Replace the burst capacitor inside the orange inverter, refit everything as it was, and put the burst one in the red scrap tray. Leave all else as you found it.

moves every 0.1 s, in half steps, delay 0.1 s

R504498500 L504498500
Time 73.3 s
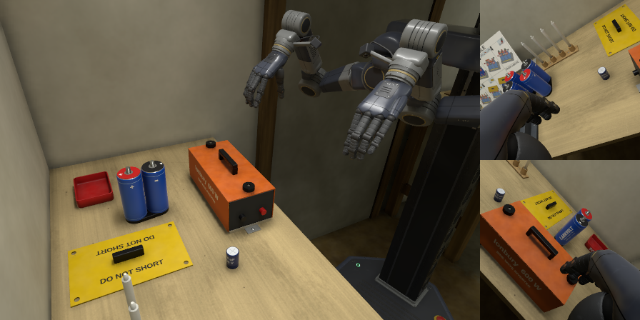C531 R524586488500600500425500434096t515488623i521606624m504606625r487607622l472604602e571590550 L569579407500600500575500566096t515512623i521394624m504394625r487393622l472396602e628580465

hold
Li501500500r500511501l500502501
Li502500500m501500500r500542494l502524507
Li502500500m502500500r502563467l506554496
Lr503550448l507560468
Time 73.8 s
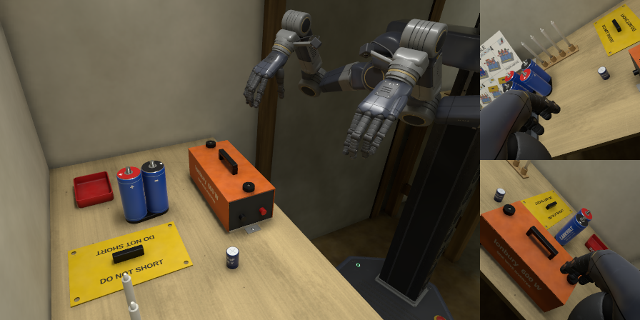C531 R524586488500600500425500434096t515488623i521606624m504606625r487607622l472604602e571590550 L569579407500600500575500566096t515512623i522395624m505394625r487424620l473412608e628579465

Ll505537455
Ll501511465
L502500500l500500486
Lr500499495l500499494
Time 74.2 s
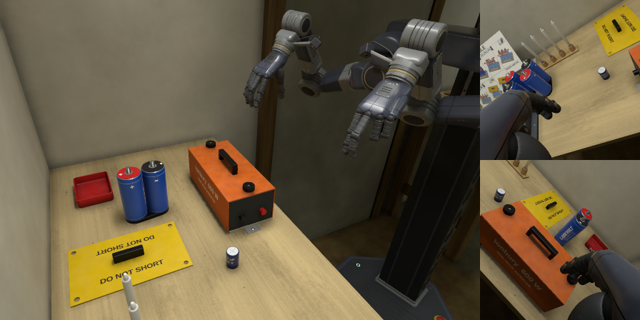C531 R524586488500600500425500434096t515488623i521606624m504606625r487607622l472604602e571590550 L569579407500600500575500566096t515512623i523394624m506394625r490461571l478462564e628579465

hold
Ri501500500r500489501l500498501 Lr500500498
Ri502500500m501500500r500458494l502476507 Lr500500499
Ri502500500m502500500r502437467l506446496
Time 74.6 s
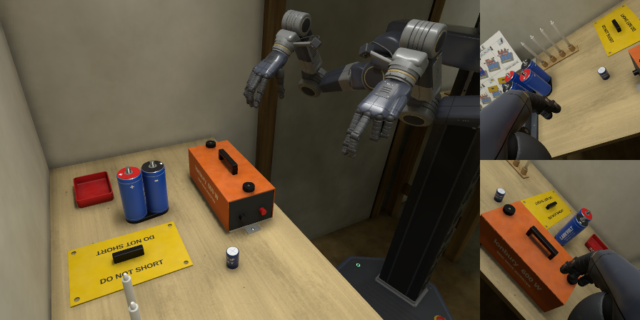C531 R524586488500600500425500434096t515488623i522605624m504606625r487589622l472597606e571590550 L569579407500600500575500566096t515512623i523394624m506394625r490460567l479461560e627580465

Rm502500500r503450448l507440468
Rl505463455
Rl501489465
Rl500500486
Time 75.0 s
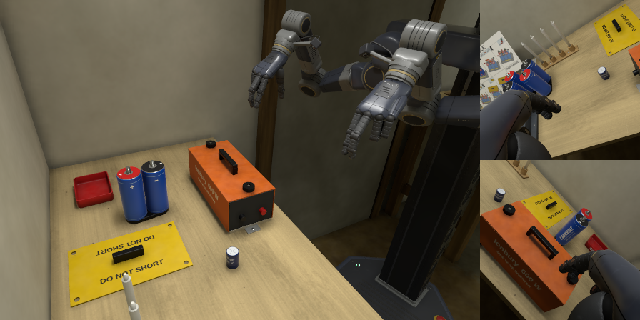C531 R524586488500600500425500434096t515488623i523606624m506606625r490539571l479538566e571590550 L569579407500600500575500566096t515512623i523394624m506394625r490460566l479461560e627580465

Rr500501495l500501494
R502494500 L504494500
R502486500r500500498e500488500 L504484500e500486500
R504472500r500500499e502474500 L504472500e502474500
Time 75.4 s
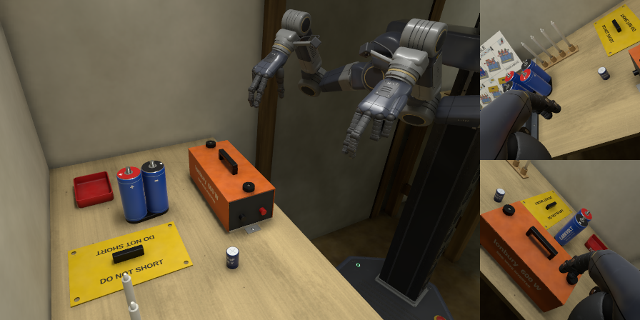C531 R524584488500600500425500434096t515488623i523606624m506606625r490540567l479539560e571589550 L569578407500600500575500566096t515512623i523394624m506394625r490460566l479461560e627578464

R504460500e502462500 L504462500e502462500
R504452500e498456500 L504452500e500454500
R504446500e494452501 L502446500e496450498
R502454500e496458500 L502454500e498458498
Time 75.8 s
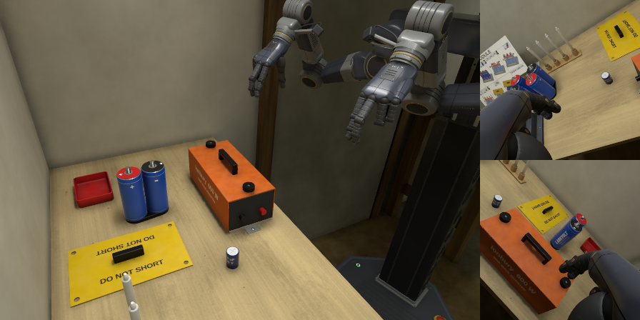C531 R524574488500600500425500434096t515488623i523606624m506606625r490540566l479539560e571579550 L569567407500600500575500566096t515512623i523394624m506394625r490460566l479461560e627568464

R502460500e500462500 L504462500e500464500
R504462500e502466500 L504464500e502466500
R504458500e500462500 L504460500e500460500
R504460500e500462500 L504460500e500462500
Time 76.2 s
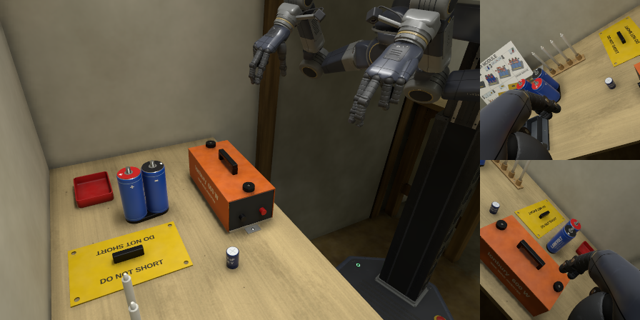C531 R524566488500600500425500434096t515488623i523606624m506606625r490540566l479539560e571570550 L569559407500600500575500566096t515512623i523394624m506394625r490460566l479461560e627560464

R502460500e500464500 L504462500e500464500
R502460500e500464500 L502462500e500464500
R504462500e502464500 L502462500e500464500
R504460500e502462500 L504460500e500462500
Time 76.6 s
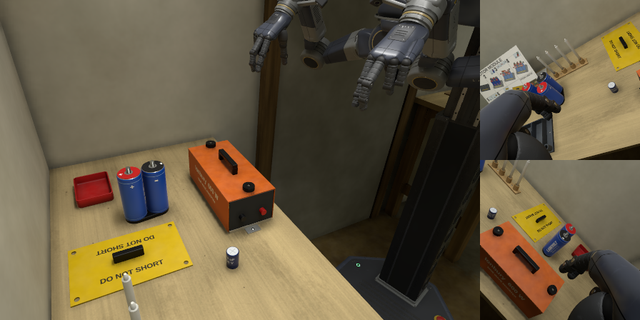C531 R524557488500600500425500434096t515488623i523606624m506606625r490540566l479539560e571562550 L569550407500600500575500566096t515512623i523394624m506394625r490460566l479461560e627551464

R504458500e502462500 L504460500e500460500
R504460500e502464500 L504462500e502462502
R504470500e506470499 L504470500e504468502
R504482500e506482499 L504482500e504480502
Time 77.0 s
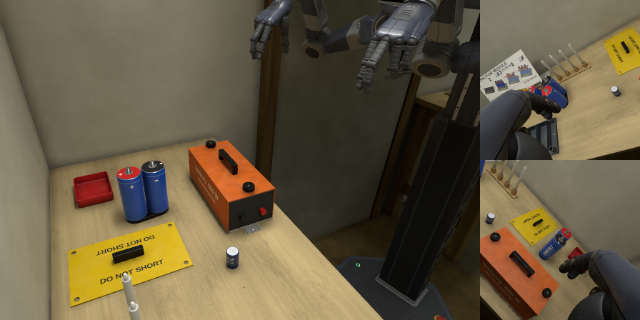C531 R524549488500600500425500434096t515488623i523606624m506606625r490540566l479539560e571554550 L569543407500600500575500566096t515512623i523394624m506394625r490460566l479461560e627543464

hold
hold
R502498500
hold
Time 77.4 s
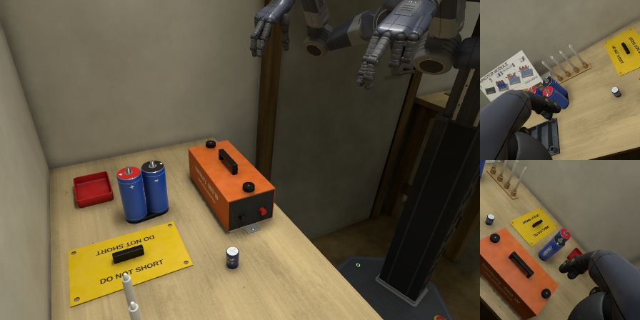C531 R524549488500600500425500434096t515488623i523606624m506606625r490540566l479539560e572553550 L569542407500600500575500566096t515512623i523394624m506394625r490460566l479461560e628542465

hold
hold
L500494500500502502500
L496488496498504504500e491502491
L489482495497506506500e487506485
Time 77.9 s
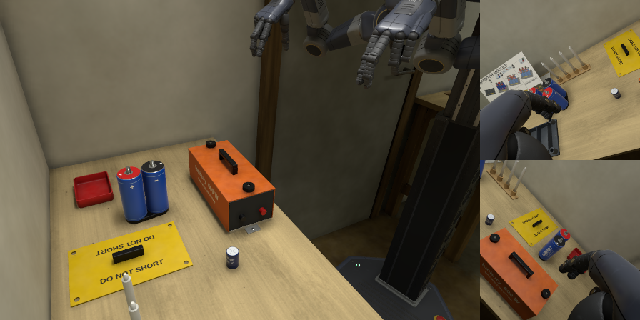C531 R524549488500600500425500434096t515488623i523606624m506606625r490540566l479539560e571553550 L568541406499600499576501565096t515512623i523394624m506394625r490460566l479461560e627542464

L485476493495510509500e487506485
L481466490493514513500e482504480
L477460488489518515500e475506468
L473454488487520515500e472512462
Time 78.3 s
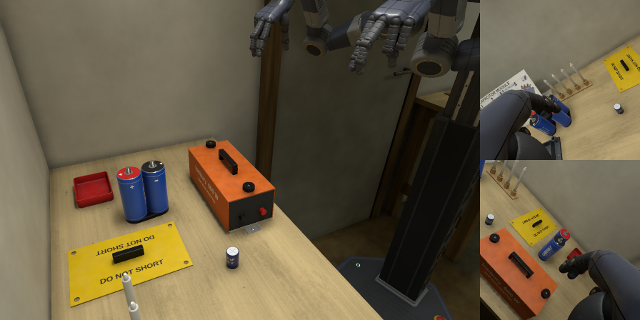C531 R524549488500600500425500434096t515488623i523606624m506606625r490540566l479539560e571553550 L563534404490599494582511556096t515512623i523394624m506394625r490460566l479461560e623544459

L471448491483522516500e470510457
L469444491479526516500e470508453
L467444493477530516500e469510447
L469444495473532514500e468512439
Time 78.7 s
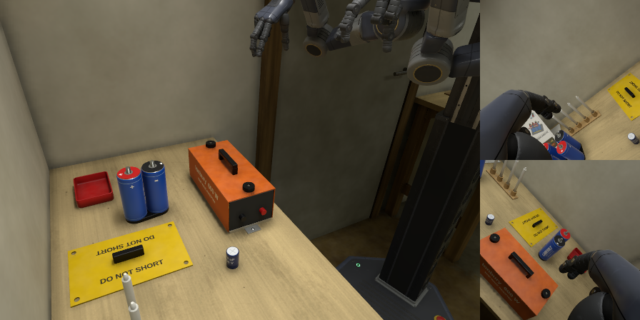C531 R524549488500600500425500434096t515488623i523606624m506606625r490540566l479539560e571553550 L556524402479596484588526540096t515512623i523394624m506394625r490460566l479461560e618545451

L472446499467534513500e470512432
L472450503463538509500e473512428
L472460505460540506500e477514422
L473474509458542502500e480514413
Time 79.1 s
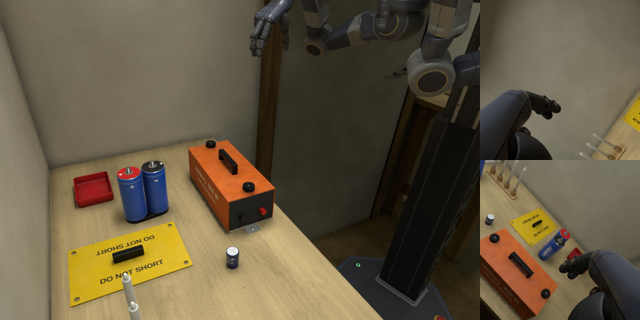C531 R524549488500600500425500434096t515488623i523606624m506606625r490540566l479539560e571553550 L547511402463586465592539501096t515512623i523394624m506394625r490460566l479461560e610548432

L475488510455542496500e486516409
L477504510453544492500e492512408
L479522508455544486500e497512406
L482540506456544480500e505514403
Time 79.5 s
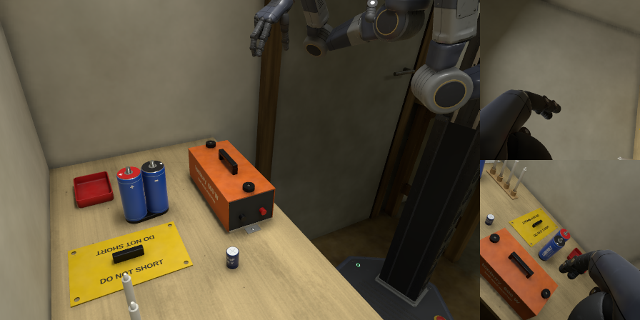C531 R524549488500600500425500434096t515488623i523606624m506606625r490540566l479539560e572553550 L540511403455574450587526459096t515512623i523394624m506394625r490460566l479461560e607551412

L488560501457546474500e511510405
L493578495461546469500e519512404
L501592486467546467500e527512403
L512602477472544462500e534510409
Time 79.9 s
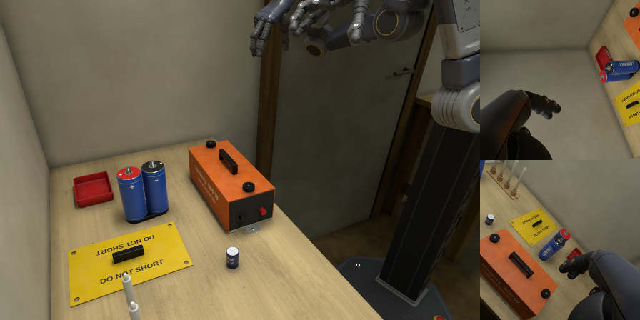C531 R524549488500600500425500434096t515488623i523606624m506606625r490540566l479539560e572553550 L538525403452568444572494431096t515512623i523394624m506394625r490460566l479461560e610553396

L522612472478542460500e538508414
L533618467484542457500e545508418
L545616464492540457500e547506423
L555612463500536458500e552504429
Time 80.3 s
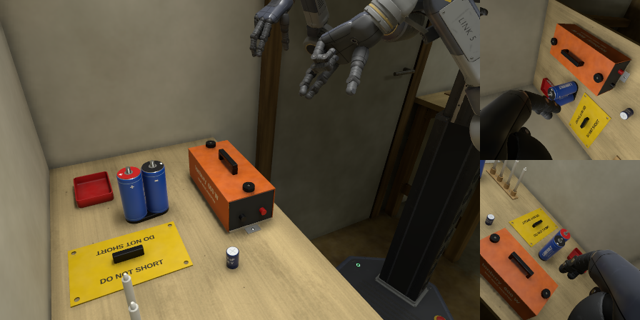C531 R524549488500600500425500434096t515488623i523606624m506606625r490540566l479539560e572553550 L544554395458575449536462415096t515512623i523394624m506394625r490460566l479461560e621555372

L563608462506532459500e552504437
L569600464510528461500e553504443
L574592469515526463500e552504451
L576580473519522466500e552502457
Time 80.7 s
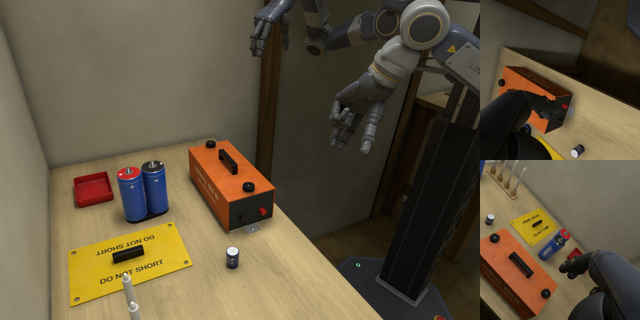C531 R524549488500600500425500434096t515488623i523606624m506606625r490540566l479539560e572553550 L559577388472588462504461408096t515512623i523394624m506394625r490460566l479461560e633557359

L574570475521518470500e551502463
L570560480524514474500e547502468
L567550484524510476500e544500472
L561540488522508480500e540502478
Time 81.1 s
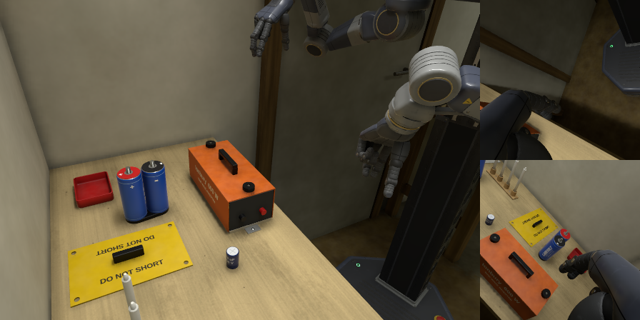C531 R524549488500600500425500434096t515488623i523606624m506606625r490540566l479539560e572553550 L575592384488597480487479403096t515512623i523394624m506394625r490460566l479461560e645557352

L553532491521506484500e535502483
L548526494519504488500e531502485
L540518494517502490500e525502490
L530512495513502493500e517500492
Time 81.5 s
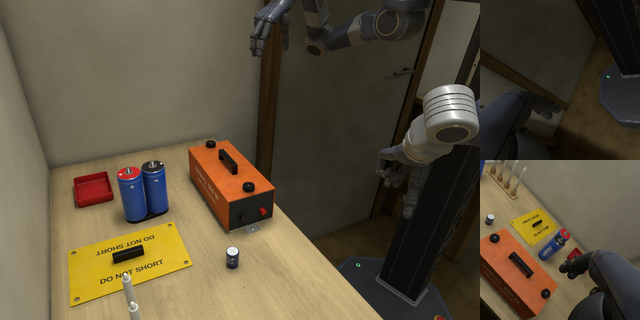C531 R524548488500600500425500434096t515488623i523606624m506606625r490540566l479539560e572553550 L586598383497600495482495402096t515512623i523394624m506394625r490460566l479461560e652558348

L522510498510502495500e512498495
L514506499506500497500
hold
hold
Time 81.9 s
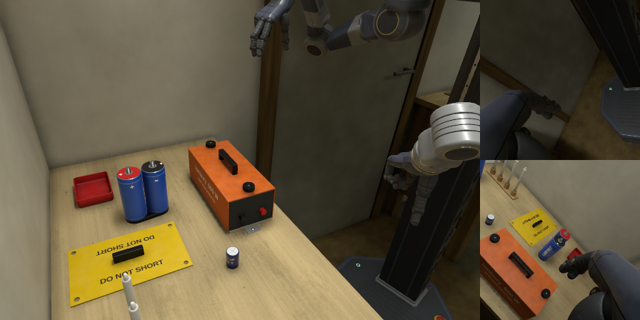C531 R524549488500600500425500434096t515488623i523606624m506606625r490540566l479539560e572553550 L588600382500600500481500402096t515512623i523394624m506394625r490460566l479461560e654558347

hold
hold
L504498500
L506496499
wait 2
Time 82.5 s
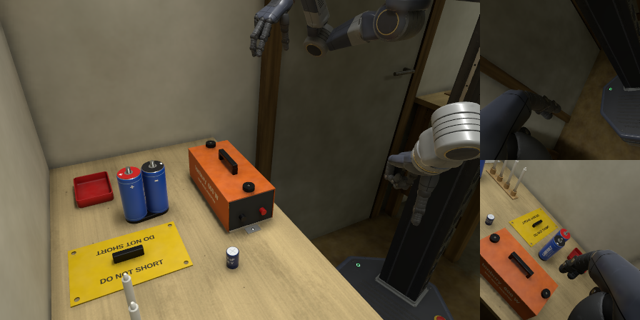C531 R524549488500600500425500434096t515488623i523606624m506606625r490540566l479539560e572553550 L589599382500600500481500402096t515512623i523394624m506394625r490460566l479461560e654558347

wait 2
R500500496500502500500
R495506490500504500500e487508489
R488512481498506498500e478516478
R481516470496510496500e471520469
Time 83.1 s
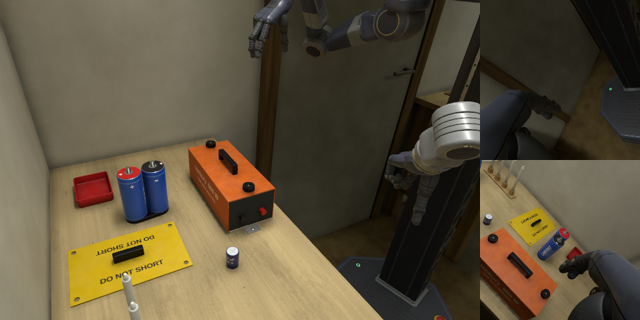C531 R522550486501600499423500436096t515488623i523606624m506606625r490540566l479539560e569555548 L589599383500600500481500402096t515512623i523394624m506394625r490460566l479461560e655558347

R474522460497514494500e464524459
R474530452497516494500e461530449
R472536440497520494500e461536441
R474540430497522494500e459538429
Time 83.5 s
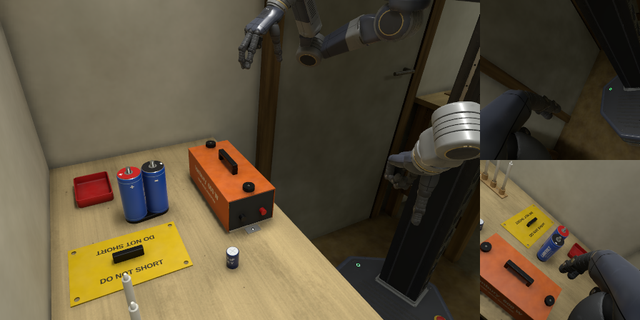C531 R515557475506600496416503446096t515488623i523606624m506606625r490540566l479539560e561561537 L589599383500600500481500402096t515512623i523394624m506394625r490460566l479461560e655558347

R479546422497522492500e465542421
R486552415499524492500e470542414
R494556410501526494500e480544409
R504560407502526496500e489546407
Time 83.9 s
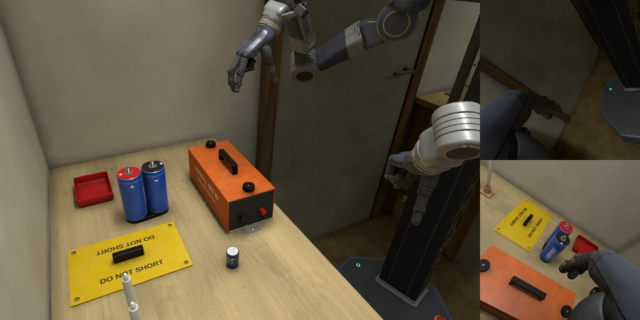C531 R511569457512599494408508463096t515488623i523606624m506606625r490540566l479539560e555571519 L589599382500600500481500402096t515512623i523394624m506394625r490460566l479461560e655558347

R516562406504526498500e500546408 L504500502
R524562407504524500500e508542411
R532560413506524501500e516540416
R541558420506522503500e523536422
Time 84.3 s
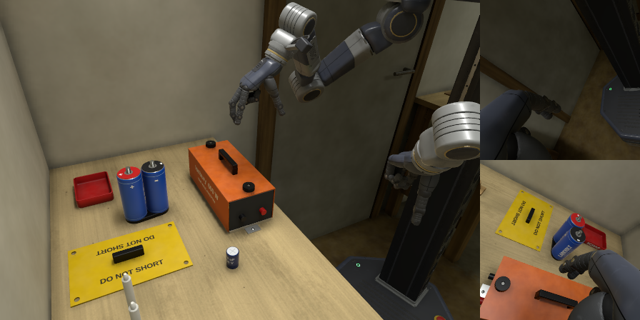C531 R516583436512599495402511481096t515488623i523606624m506606625r490540566l479539560e556580499 L589599383500600500481500402096t515512623i523394624m506394625r490460566l479461560e655558347

R546552428507520505500e530534431
R549548439505516508500e533530441
R550542449505514510500e534526451
R546534458505512510500e530522459
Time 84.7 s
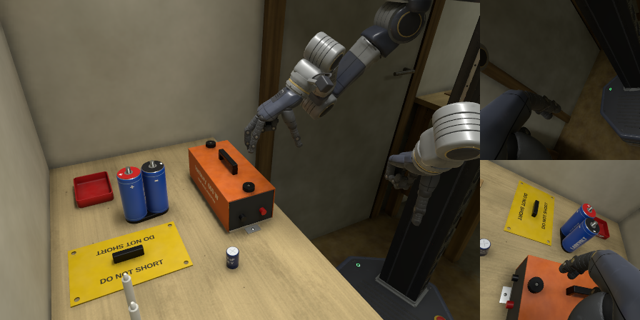C531 R526594422507600498400507495096t515488623i523606624m506606625r490540566l479539560e563587486 L589599382500600500481500402096t515512623i523394624m506394625r490460566l479461560e655558347

R541526466503510508500e527516467
R534520475501508508500e524512476
R527514484501504506500e517508484
R517510490500502504500e509506489
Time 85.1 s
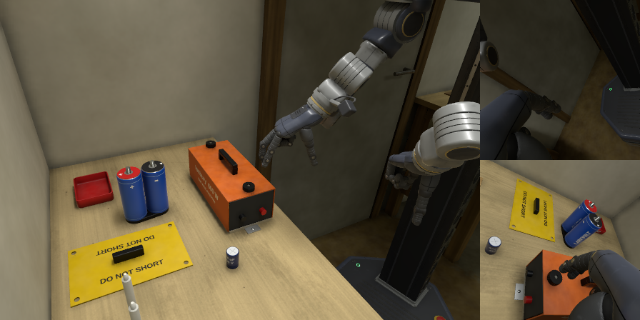C531 R532598416501600500400501501096t515488623i523606624m506606625r490540566l479539560e568590481 L589599382500600500481500402096t515512623i523394624m506394625r490460566l479461560e655558347

R508504497e503502494
Re500498496
R502498502500500500500
hold
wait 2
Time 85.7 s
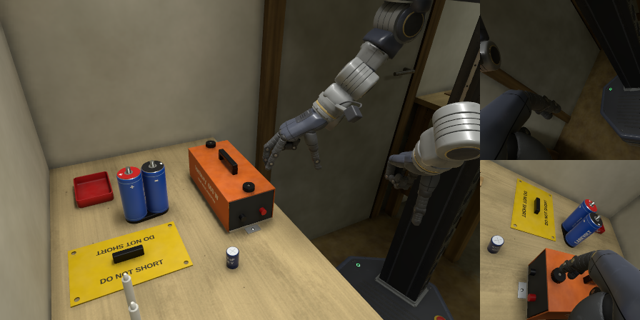C531 R534599415500600500400500502096t515488623i523606624m506606625r490540566l479539560e569591480 L589599382500600500481500402096t515512623i523394624m506394625r490460566l479461560e655558347

hold
R502496502
hold
R502498502
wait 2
B501500499
B505499492
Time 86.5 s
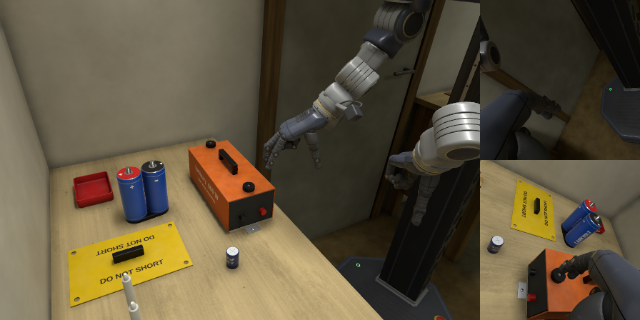C531 R534599415500600500400500501096t515488623i523606624m506606625r490540566l479539560e569591480 L589599382500600500481500402096t515512623i523394624m506394625r490460566l479461560e655558347

B513497479
B522495465
L492502501500500498500 B530493452
B536491442
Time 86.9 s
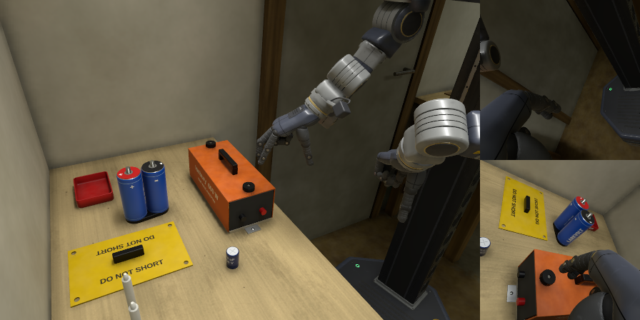C531 R527599420500600500400500507096t515488623i523606624m506606625r490540566l479539560e565591483 L580599384499600500476500403096t515512623i523394624m506394625r490460566l479461560e643558345

B541489435
L502498504 B544488430
B544487427
B544488428
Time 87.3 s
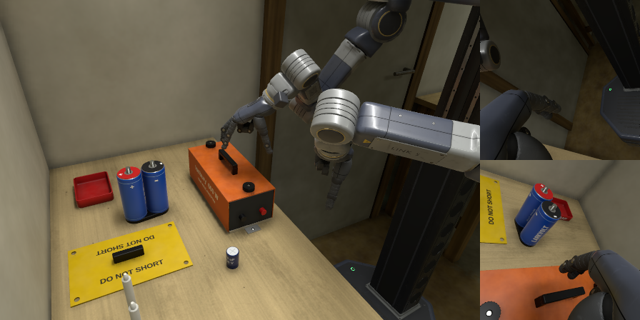C531 R504599439500600500404500527096t515488623i523606624m506606625r490540566l479539560e554591493 L549599393500600500457500410096t515512623i523394624m506394625r490460566l479461560e603558343

B542489432
B538490438
B532491447
B526493458
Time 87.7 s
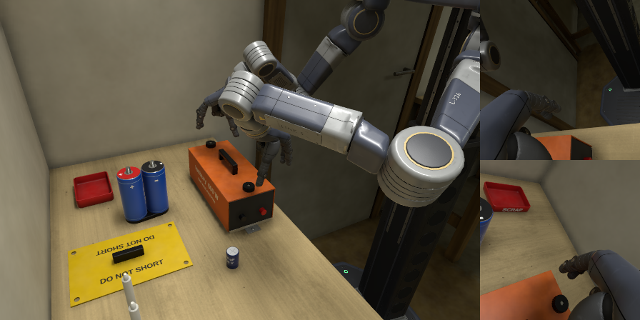C531 R482599468500600500412500548096t515488623i523606624m506606625r490540566l479539560e544591510 L516599413500600500438500422096t515512623i523394624m506394625r490460566l479461560e554558352

B518496470
B510498484
hold
hold
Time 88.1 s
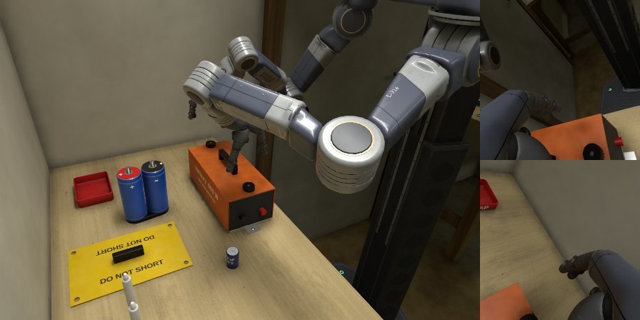C531 R477599479500600500416500555096t515488623i523606624m506606625r490540566l479539560e542591514 L506599421500600500432500427096t515512623i523394624m506394625r490460566l479461560e543558356

hold
hold
hold
R504526502t500504501i500493501m500496500 L504524502t500496501i500507501m500504500
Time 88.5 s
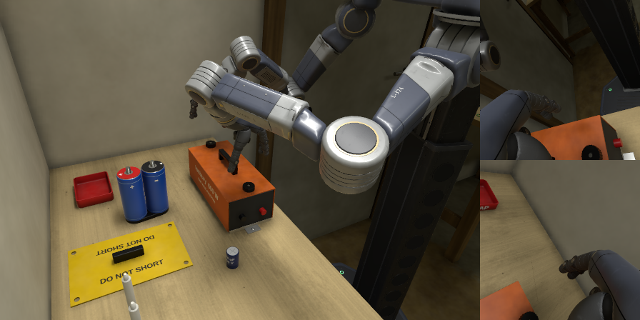C531 R478599478500600500416500555096t515488623i523606624m506606625r490540566l479539560e542591514 L507599421500600500432500427096t515512623i523394624m506394625r490460566l479461560e543558356

R512548499t500512501i500485501m500488500 L512546501t500488501i500515501m500512500
R512548499i500486501m500488500 L512548499i501514501m500512500
R508534499t500513500i501489500m500488500 L508536499t500487500i501511500m500512500
R504520500t500512500i501489500m500488500 L504520500t500488500i500511500m500512500
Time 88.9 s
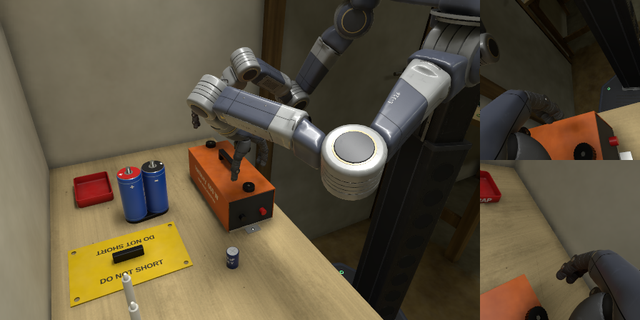C531 R479608478500600500416500555078t515499624i523591626m506595625r490540566l479539560e549595514 L508608421500600500432500427079t515501624i524409626m506406625r490460566l479461560e546563357

Rt500513500i500489500m500488500 Lt500487500i500511500m500512500
Rt500513500i500489500m500488500 L500500500t500487500i500511500m500512500
Rt500510500i500495500m500490500 Lt500490500i500505500m500510500
Rt500503500i500496500m500495500 Lt500497500i500504500m500505500
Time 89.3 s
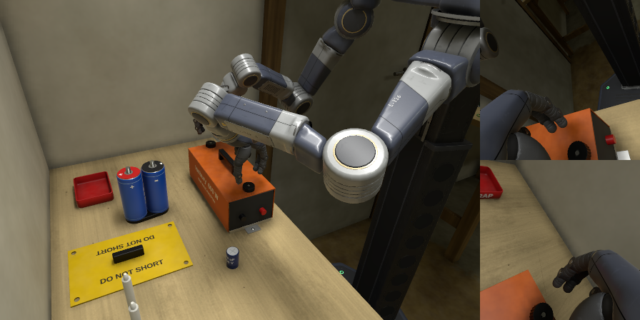C531 R479610478500600500416500555052t515513624i524578626m506581625r490540566l479539560e550595514 L508610421500600500432500427052t515487624i524422626m506419625r490460566l479461560e546563357

Rt500502500m500497500 Lt500498500m500503500
R502502502t500505499i500495499m500497499 L502502502t500495499i500505499m500503499
R502520502t500502500i500499500m500499500 L502522502t500498500i500501500m500501500
R502540502t500509499i499495499m500495499r500500499l500500499 L504542502500502500500t500491499i499505499m500505499r500500499l500500499e503510506
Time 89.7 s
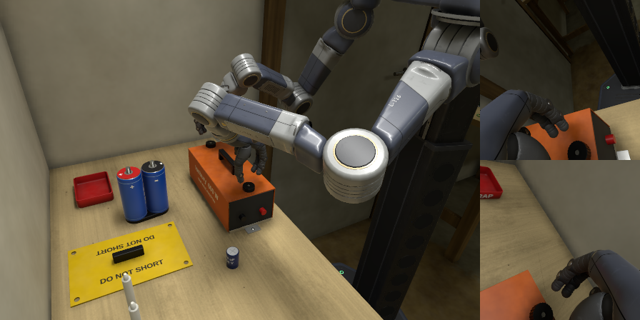C531 R479610478500600500416500555038t515520624i524573625m506574625r490540566l479539560e551596514 L508610421500600500432500427039t515480624i524427625m506426625r490460566l479461560e546564357

R502544502t500499500i500502500m500500501r500501500l501500500 L504542500t500501500i500498500m501500500r499500500l501500500
R502534502i500502500m500501500 L502532500i500498500r499500500
R504518500t500496501 L502518502t500504501
L502506502
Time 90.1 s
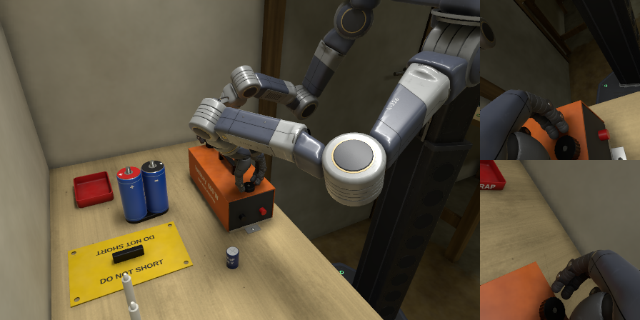C531 R479619478500600500416500555038t515521624i524574625m506574625r490541566l479539560e556598513 L508619421500600500431500427038t515479624i524426625m507427625r490460566l479461560e547566358

Lr501500500
hold
Rt500505500i500496500m500496500 Lt500495500i500504500m500503501
Rt500506500i500490500m500489500 Lt500494499i500510500m500510500
Rt500506500m500490500 Lt500494500m500505500
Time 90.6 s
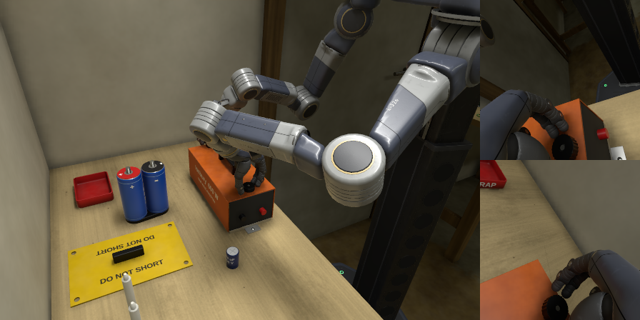C531 R479619478500600500416500555035t515522625i524572625m506572625r490541566l479539560e556598513 L508619421500600500431500427036t515479625i524428625m507428625r490460566l479461560e547566358

Rt500505500i500495500m500495500 Lt500495500i500505500m500505500
Rt501511497i499496499m500496498r500500499 Lt500501500i500501500m499500500
Rt503533487i498486495m500486493r500500497l500500498 Lt502479494i498511497m499511496r500500498l500500499
Rt506548474i497476490m499477488l500500497 Lt505459481i497522492m499520490r500500497l500500497
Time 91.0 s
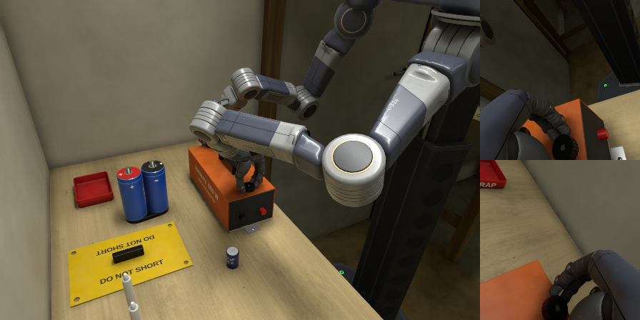C531 R479619478500600500416500555024t516526624i523566625m506566625r490541565l479539559e556598513 L508619421500600500431500427026t515474624i524434626m506434625r491460566l479461560e547566358

Rr500500497 Lt507450471i496528488m499525487
R500498502500492500500t505546476i496476491m499476489r500500497l501500497 L502498500500492500500t506456477i497524490m499522489r500500497l501500497
R500498504500454500500t504542479i496479492m499478490r500500497e528506520 L504498500500452500500t505462483i496522492m500520492r500500497
R502498502500412500500t503537483i496483494m498482492r500500497l501501498 L504498502500412500500t505468487i495518494m501517493l501499498
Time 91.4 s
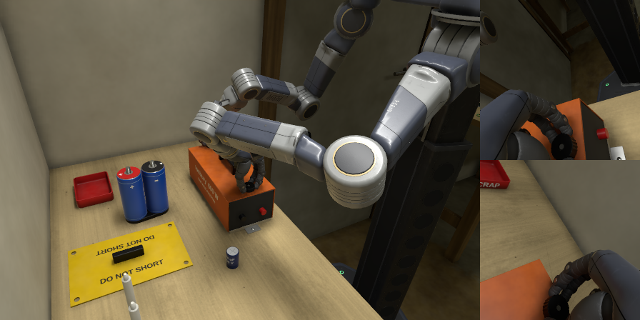C531 R479619478501600500409501542022t516527624i524564625m508565625r490540561l479539555e558598515 L508619421500600500443500418022t513472624i527436625m507434625r491460562l479461556e551569356

R502498502500394500500t502531488i497487496m497485494r500500497l500500498 L504498500500394500500t506471489i495515495m498516494r499500497l500500498e591546458
R502498504500392502500t500522493i498491497m501489496l500500498 L502498500500392500500t506477492i496512496m498513495l500500498
R500500504500390502500t498514496i499494498m501493498r499501497l500500498 L502500500500392500500t505485496i497509497m499509497r500499497l500500498
R500500502500388500500t497510497i499495498m500495498l500501498e473474559 L502500500498390500500t504489498i497507498m500507498r500499497l500499498
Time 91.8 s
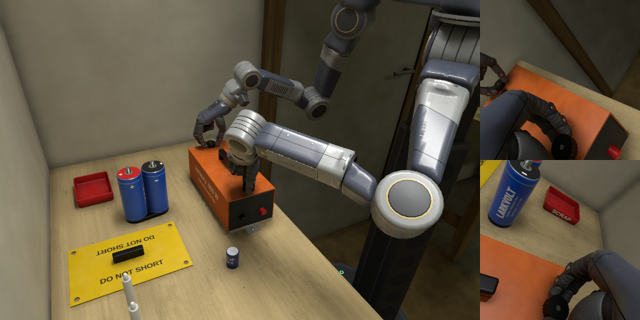C531 R480619478501600501407501463023t517527624i524565625m506566625r490541558l479540553e566599521 L508619421500600500521500402023t515472624i525435625m506434625r490460559l479460553e571579349

R500500504500390500500t497512497i499496499m500494498 L502500502498392500500t502491498m500506498l500499498
R500500504498392500500t498518495i499493498m500491497r500501499l500501499 L502500500500394500500t502488497i498509498m500508498r500499499
R500500504498392500500t500530489i498487496m500486494r500502499l500501500 L502500500500394500500t503481494i498511496m500510496l500499499
R498500502498392500500t502540482i497481493m499480491 L502500500498394500500t503476492i498514496m500512495r500498499
